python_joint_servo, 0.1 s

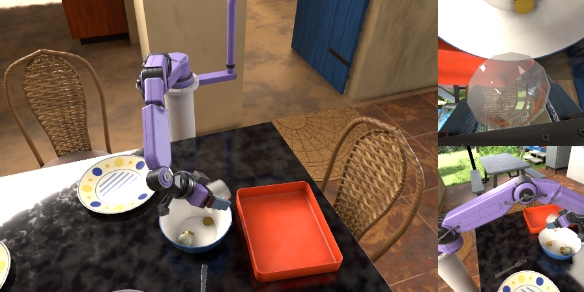R joints 37 -26 65 56 41 83 -135, 582 -29 149, -16 69 -70, -95 -30 -8, 77. Camera 1215 -226 918, -71 23 -66, 31 95 0
arm.servo_j([0.646, -0.456, 1.138, 0.982, 0.714, 1.451, -2.349])
arm.gripper.move(0.077)

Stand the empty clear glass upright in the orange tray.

arm.servo_j([0.675, -0.557, 1.069, 1.041, 0.627, 1.318, -2.320])
arm.gripper.move(0.067)
